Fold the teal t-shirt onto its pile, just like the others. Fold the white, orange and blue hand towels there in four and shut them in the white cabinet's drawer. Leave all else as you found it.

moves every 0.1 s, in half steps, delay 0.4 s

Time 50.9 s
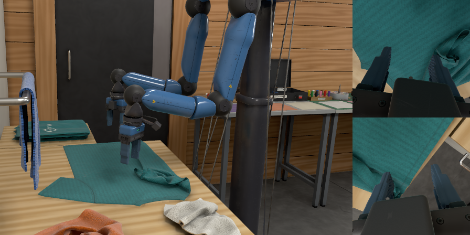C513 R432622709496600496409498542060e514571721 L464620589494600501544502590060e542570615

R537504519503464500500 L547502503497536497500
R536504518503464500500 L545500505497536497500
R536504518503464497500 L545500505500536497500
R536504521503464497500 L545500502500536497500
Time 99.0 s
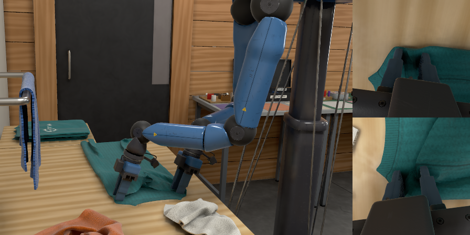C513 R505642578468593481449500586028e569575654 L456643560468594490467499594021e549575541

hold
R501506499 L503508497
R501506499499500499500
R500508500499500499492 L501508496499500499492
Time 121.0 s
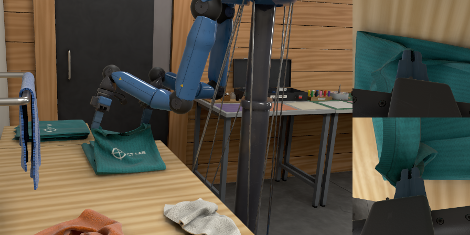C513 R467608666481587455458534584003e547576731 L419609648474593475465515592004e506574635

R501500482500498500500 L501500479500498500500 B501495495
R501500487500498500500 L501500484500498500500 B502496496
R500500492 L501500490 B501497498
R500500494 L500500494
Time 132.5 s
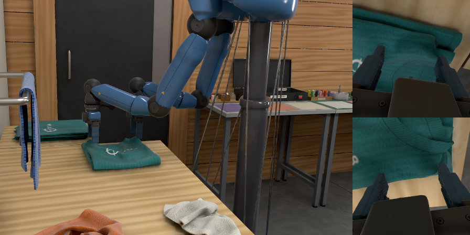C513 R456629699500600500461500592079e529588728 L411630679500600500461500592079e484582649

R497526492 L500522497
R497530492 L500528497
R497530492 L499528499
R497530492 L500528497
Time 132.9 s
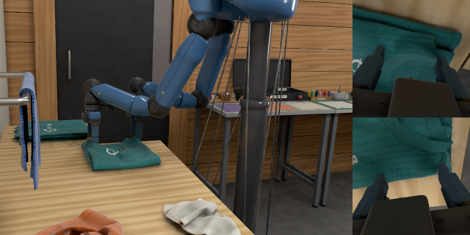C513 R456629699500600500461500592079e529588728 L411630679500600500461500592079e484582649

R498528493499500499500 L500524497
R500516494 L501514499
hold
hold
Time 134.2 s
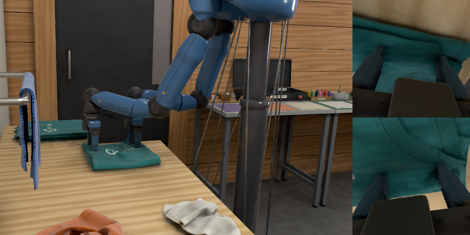C513 R455640697500600499461501592079e528588728 L410640679500600500461500592079e485582649

R500506500 L501508499
hold
R499504499500498500490 L500508500500500500490
R499504499500498500490 L500508500500500500490
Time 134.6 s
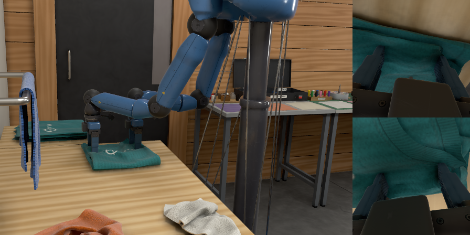C513 R456641697500600499461501592079e529588728 L410641679500600500461500592079e484582649

R499504501500500500490 L501508499503500500490
R499506501 L501508499503500500495
hold
R500504500
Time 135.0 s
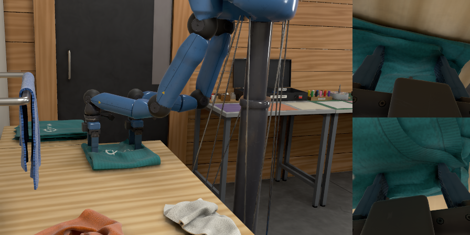C513 R455642697500600499460501592079e529588728 L410642679500600499461501592079e484582649

R500506500501500499493 L500510500500500500490
L500510500500500500490
R499508501 L500510500503500500490
L500510500503500500500
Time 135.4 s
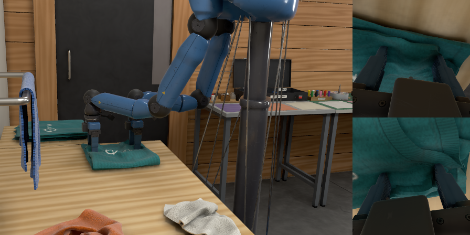C513 R455642697500600499460501592070e529588728 L410642678500600500461500592071e484582649

hold
hold
R499508501500500500490 L500510503501500501492
R499508501500500500490
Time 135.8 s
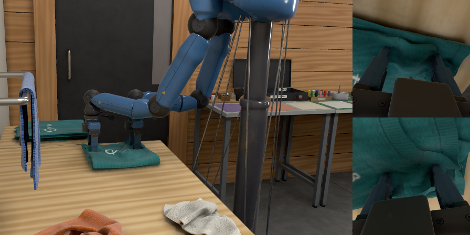C513 R455643696500600499460501592064e528588728 L410642678500600499461501592063e484582649

hold
R500510503 L500510500501500499500
hold
L499512501
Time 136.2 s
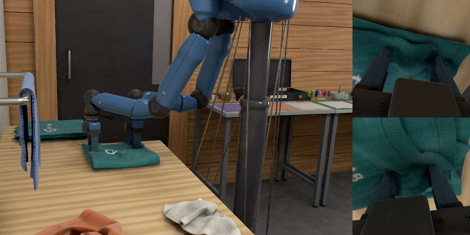C513 R455643696500600499460501592055e528588728 L411642678500600499461501592063e484582649

R500508503501500499492 L499512501503500500490
R500510503 L499510501503500500490
hold
hold
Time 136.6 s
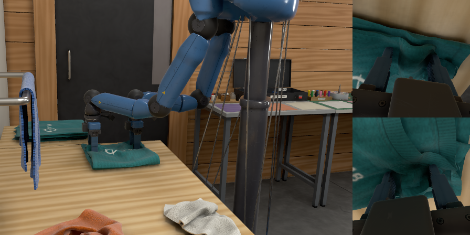C513 R455643696500600499460501592055e528588728 L411642678500600499461501592056e484582649

R500510503503502500490 L500510503501500501492
hold
R500510503501500499500 L499512501501500499492
L500512500501500499500
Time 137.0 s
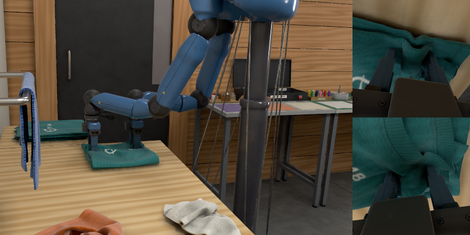C513 R455643696500600499460501592049e528588728 L411642678500600499461501592047e484582649

R500510503501500499490 L500510500503500500490
hold
L499512501500500500500
hold
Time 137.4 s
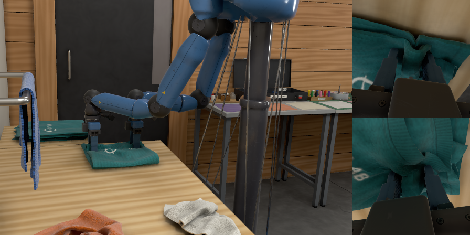C513 R455642696500600500461500592041e528588728 L411642678500600499461501592041e484582649

R501512501499500499490 L500510503501500499490
hold
R500510503501500499490 L500510500500500500490
L500510500
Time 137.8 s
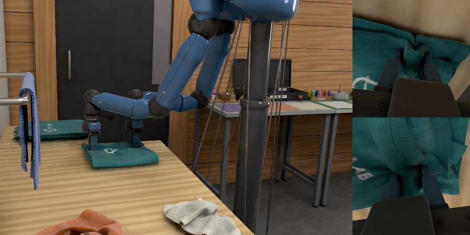C513 R455642696500600500461500592033e528588728 L411642678500600499461501592033e484582649

R501512501501500499490 L500512500500500500490
R501510501500500497490 L500512500501500499490
R503510503500500497491 L500512500501500499491
R503512503501500499491 L500510500500500500491
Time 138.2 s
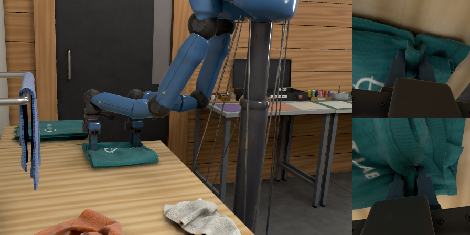C513 R455642696499600500461500592021e529588728 L411641679500600499461501592020e484582649

R501512501501500499492 L500510500500500500491
R501510501500500497492
R503510503500500497492
L500512500500500500492
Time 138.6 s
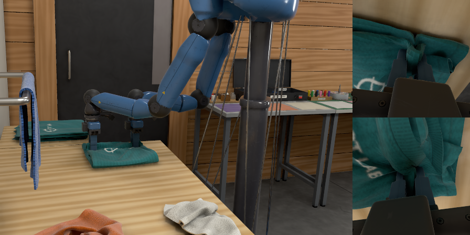C513 R455642696499600500461500592016e529588728 L410641679500600500461500592017e484582649

L501512499500500500492
L501510499501500499493
hold
L500512500499500499500
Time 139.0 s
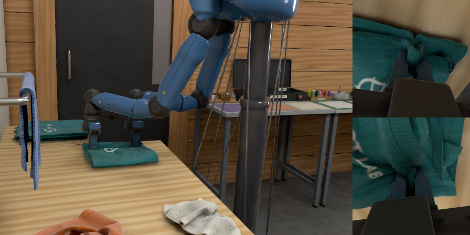C513 R455642696499600499461500592015e529588728 L410641679500600500461500592014e485582649

hold
hold
hold
hold
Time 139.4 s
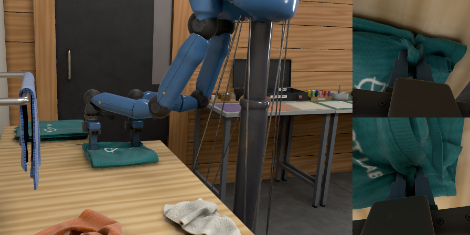C513 R455642696499600499461500592015e529588728 L410641679500600500461500592014e484582649

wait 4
R503496500 L501498496
R504480496 L501484493
R504466493503500497500 L503470489
R505454489 L505458486
R505448483500502503500 L507452484500500503500
R505448483497502506500 L507450484499500507500
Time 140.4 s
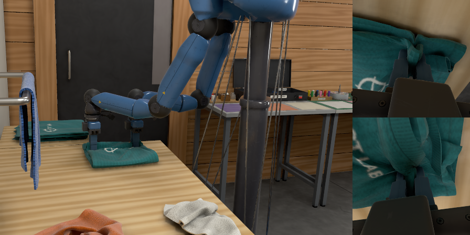C513 R455641696500600500461500592015e529588728 L411640678500600500461500592013e485583649

R507450482497500509500 L507450482497500509500
R507454482496500510500 L505452480496500510500
R505460483496500507500 L505460483496500507500
R505468486497500506500 L503468486497500506500
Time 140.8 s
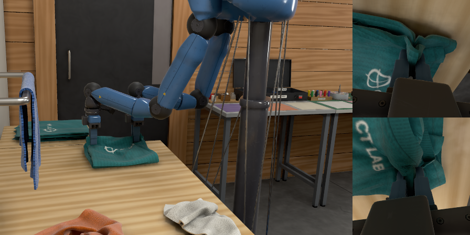C513 R456631693499600500461499592014e528588726 L412631675498600500461499592012e487584647

R503482491 L501482493
hold
L500500500
hold
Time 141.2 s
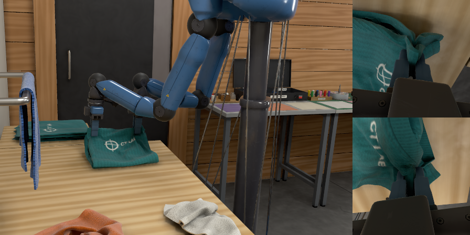C513 R458621689492600497461500592014e529588726 L413621671492600497461499592012e490585646

hold
hold
hold
hold
hold
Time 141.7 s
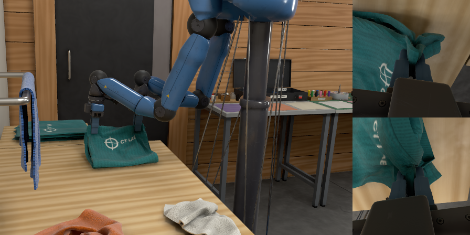C513 R458620689492600497461499592014e529588726 L413619671491600497461499592012e490585646

hold
hold
hold
hold
hold
hold
hold
R500498500
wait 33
R500492500e500494500 L500492500e500494500
R500478500e500480500 L500478500e500480500
R500464500e500466500 L500464500e500466500
R503454500e500460500 L501454499e499460501
R503448500e499460499 L501448499e499458501
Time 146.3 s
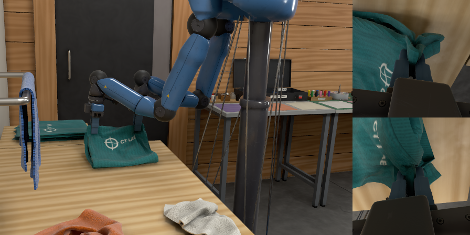C513 R458619689492600497461499592014e529588726 L413619671491600497461499592012e490585646

R500454500e499460499 L500454500e499460501
R500462500e500460500 L500462500e500460500
R500460500e500460500 L500460500e500460500
R500458500e500460500 L500458500e500460500
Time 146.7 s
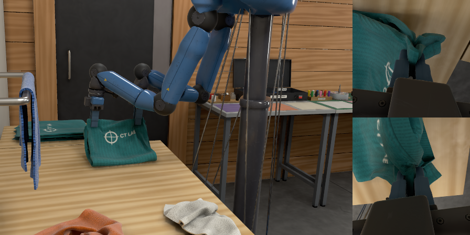C513 R458609689492600497461499592014e529579725 L413609670491600497461499592012e489576646

R500460500e500460500 L501460501e501460501
R501460501e500460500 L501460501e500460500
R501460501e501460501 L500462500e500460500
R500460500e501460501 L500460500e500460500
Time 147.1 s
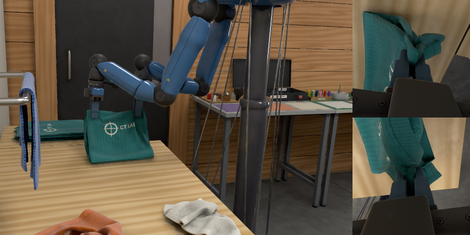C513 R458601689492600497461499592014e529573725 L413601670491600497461499592012e489569646

R500466500e503460500 L501466499e503462500
R501478499e504466501 L501476499e504466499
hold
R500498500 L500498500
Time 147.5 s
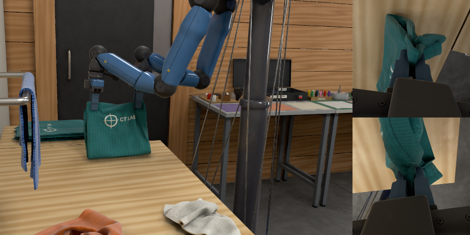C513 R458591689492600497461499592014e529561725 L413591671491600497461499592012e489558646

hold
R500496500
hold
hold
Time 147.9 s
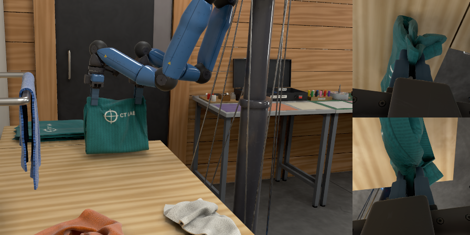C513 R458589689492600497461499592014e529557726 L413589670491600497461499592012e490554646

hold
hold
hold
hold
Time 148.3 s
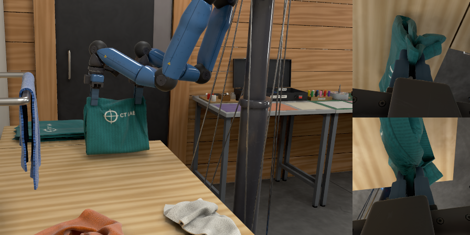C513 R458589689492600497461499592014e529557726 L413589671491600497461499592012e490554646

hold
hold
hold
hold
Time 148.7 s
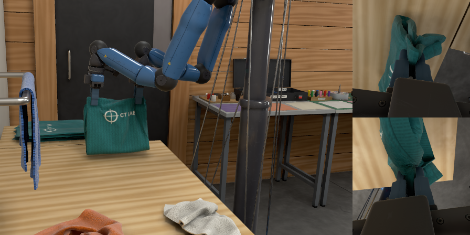C513 R458589689492600497461499592014e529557726 L413588670491600497461499592012e490554646

hold
hold
hold
hold
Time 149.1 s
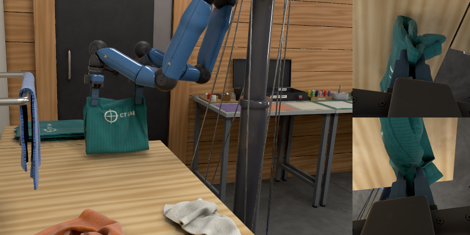C513 R458589689492600497461499592014e529557726 L413588670491600497461499592012e490554646

hold
hold
hold
hold
